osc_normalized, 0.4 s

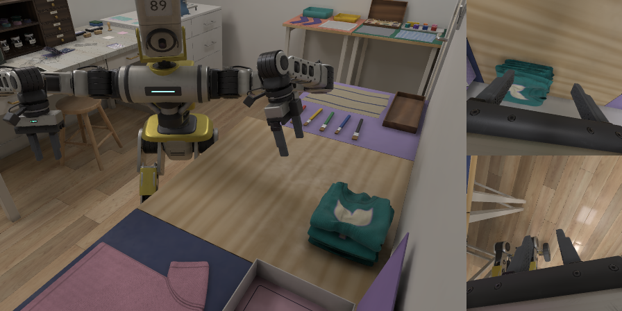R 363 -288 132, 17 4 -98, 5 -100 -3, 40. L 397 378 192, 18 29 -94, -85 52 0, 95. Base. Camera 1152 205 660, -83 2 -56, 2 100 1

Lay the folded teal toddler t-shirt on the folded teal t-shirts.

done
